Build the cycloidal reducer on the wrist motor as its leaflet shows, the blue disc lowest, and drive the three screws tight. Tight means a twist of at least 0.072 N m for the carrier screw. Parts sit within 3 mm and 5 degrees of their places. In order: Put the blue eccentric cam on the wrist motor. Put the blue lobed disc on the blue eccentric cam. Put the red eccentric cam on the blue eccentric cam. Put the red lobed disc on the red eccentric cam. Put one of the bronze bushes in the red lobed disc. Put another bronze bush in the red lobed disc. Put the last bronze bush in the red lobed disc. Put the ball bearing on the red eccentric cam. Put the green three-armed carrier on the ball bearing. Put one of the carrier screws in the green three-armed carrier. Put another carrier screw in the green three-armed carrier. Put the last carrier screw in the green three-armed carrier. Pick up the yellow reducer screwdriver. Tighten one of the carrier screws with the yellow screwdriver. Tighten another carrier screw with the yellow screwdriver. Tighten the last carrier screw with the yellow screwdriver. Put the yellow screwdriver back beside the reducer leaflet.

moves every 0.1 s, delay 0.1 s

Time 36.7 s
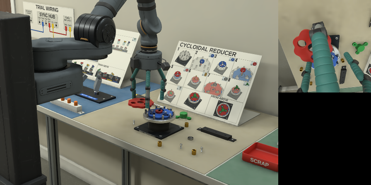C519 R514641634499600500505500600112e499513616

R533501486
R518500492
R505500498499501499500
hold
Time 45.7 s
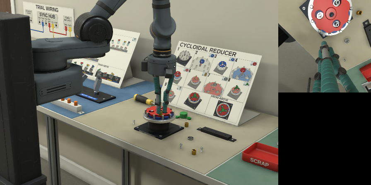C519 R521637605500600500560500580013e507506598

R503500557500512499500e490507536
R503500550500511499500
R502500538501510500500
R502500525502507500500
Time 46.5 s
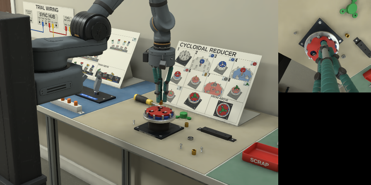C519 R523637631500600500575500566013e502510617

R500502500
R500504500
R500505500
R500505500
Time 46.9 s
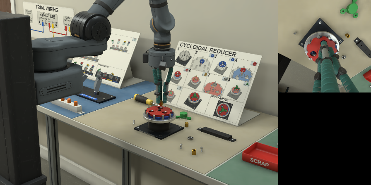C519 R523638631500600500575500566013e503510617

R500506500
R500506500
R500505500
R500505500
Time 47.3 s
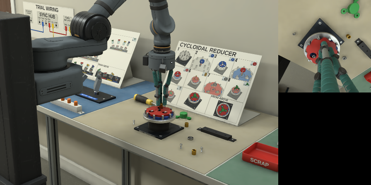C519 R523640631500600500575500566013e504512618

R500506500
R500506500
R500504500
R500502500
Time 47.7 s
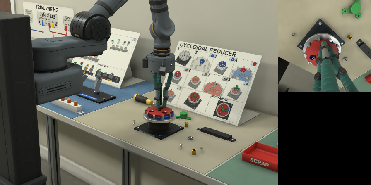C519 R523643631500600500575500566013e505513619

hold
R500500500
hold
R500500500499500500510
R500500500499500500509
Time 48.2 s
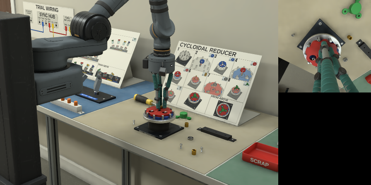C519 R523643631500600500575500566013e506514619

R500500500500500500500
hold
hold
hold
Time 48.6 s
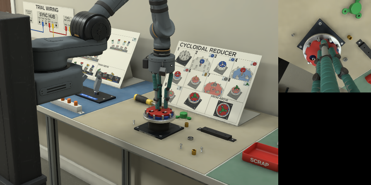C519 R523643631500600500575500566022e506514619

R506490500500506500506
R515481500500515500500
R535485499500528500500
R552497498500538500500
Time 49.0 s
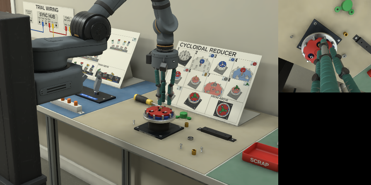C519 R528638631500600500584500554029e505512617

R554516498500543500500
R545531499501543500500
R525536500501536499500
R510533500500527498500
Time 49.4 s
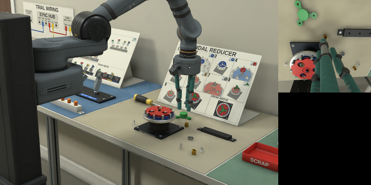C519 R548646630499600500600501495028e516523615

R502520501500515498500
R500507501
hold
hold
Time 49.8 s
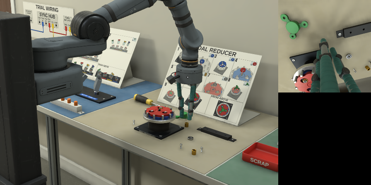C519 R549653630500600499597500476028e520530617

R499504500
R499508501
R500512501
R500513501
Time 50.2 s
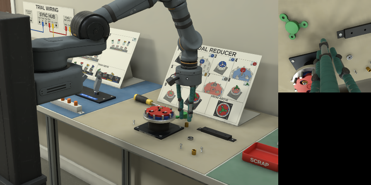C519 R549655630500600500597499476028e520531617

R500512500
R500509500
hold
hold
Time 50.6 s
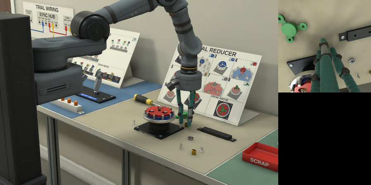C519 R549660630500600499597499476028e521535618

hold
hold
R500500500500500500480
hold
hold
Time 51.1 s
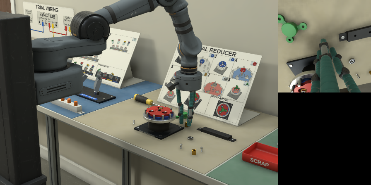C519 R549660630501600500597499476024e521535618

hold
hold
hold
hold
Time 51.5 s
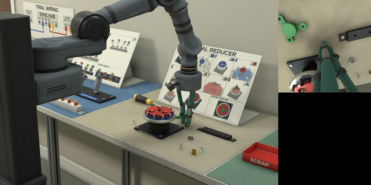C519 R549660630501600500597499476014e521535618

hold
R500493500
R500479500
R497462499500499500500
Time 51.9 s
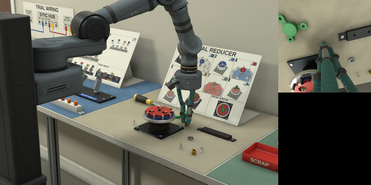C519 R549658630501600500597499476013e521534618

R493448498500498501500
R480451494500497501500
R460468489499497501500
R445486486499497501500
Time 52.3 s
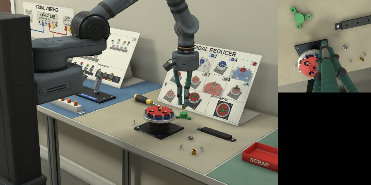C519 R543639629501600501598499479013e513519614

R439496485499497501500
R444500486499497501500
R456501489500497502500
R472501493
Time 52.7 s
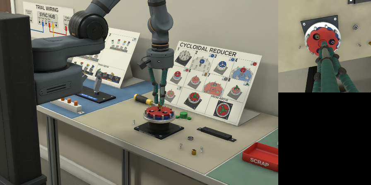C519 R519636623501600500599499484013e502507614

R488501496
hold
hold
hold
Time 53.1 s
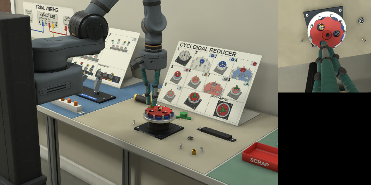C519 R514637622500600500599500485013e500506613

R500501500
R500504500
R500506501
R500506501
R500505500
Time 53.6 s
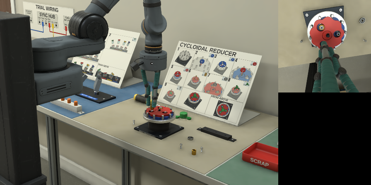C519 R514638622500600500599501485013e501507614

R500505500
R500505500
R500505500
R500506500
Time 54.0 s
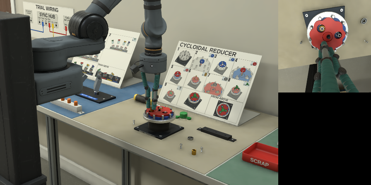C519 R514640622500600500599500485013e503509615

R500506500
R500505500
hold
hold
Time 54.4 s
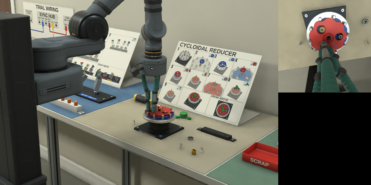C519 R514643622500600500599500485013e504511616

R500500500500500500510
R500500500500500500508
hold
hold
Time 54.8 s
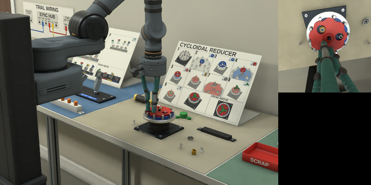C519 R514643622500600500599500485019e505511616

hold
hold
R503490495500498500507
R509481488500495500500
R519485471500490500500
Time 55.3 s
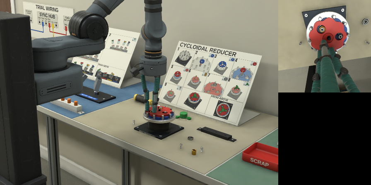C519 R515642621500600500599500486023e504510615

R530495455500485500500
R536502447500483500500
R536506447499483500500
R533514450499483500500
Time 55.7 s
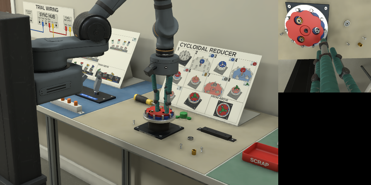C519 R526638605500600501600500505028e509507599

R532521452499483499500
R533525452500484499500
R532526454500484499500
R526522461499486499500
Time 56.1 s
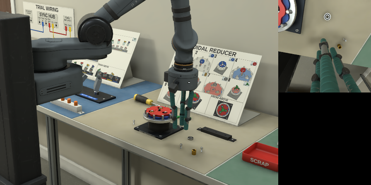C519 R540646583499600500596500530028e522516581

R519516472499490499500
R510508486499495499500
hold
R501500500
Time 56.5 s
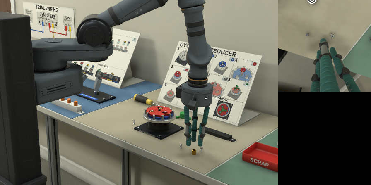C519 R548653571499600500590501544028e529524571

R500500500500500499500
R500500500
hold
hold
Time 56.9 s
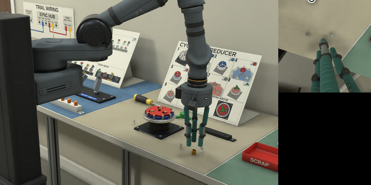C519 R548653571500600500590500544028e529523571

hold
R500503501
R500508501
R500512501
R500513500
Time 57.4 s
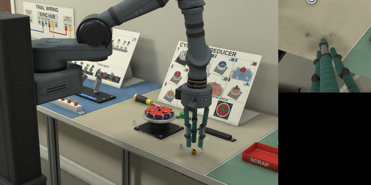C519 R548655571500600500590500544028e530525571

R500511499
R500508499
R500504500
R500502500
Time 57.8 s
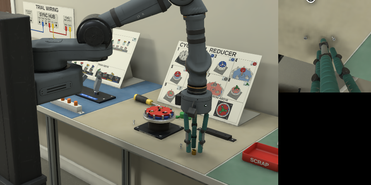C519 R548660571500600500590500544028e532529571

hold
hold
R500500500500500501480
hold
